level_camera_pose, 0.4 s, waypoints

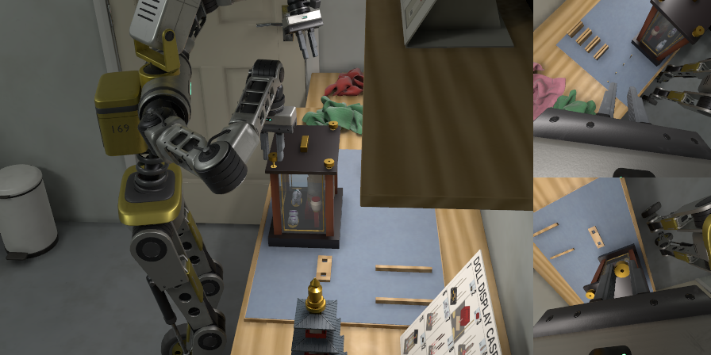R -36 850 1430, 0 100 -1, -97 0 26, 23. L 81 830 1978, 19 87 -46, -92 0 -38, 20. Base. Camera 1186, -3 54 84, 100 6 0
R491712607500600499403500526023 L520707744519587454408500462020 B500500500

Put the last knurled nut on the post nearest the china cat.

R490716625500600501400500498000 L520708744
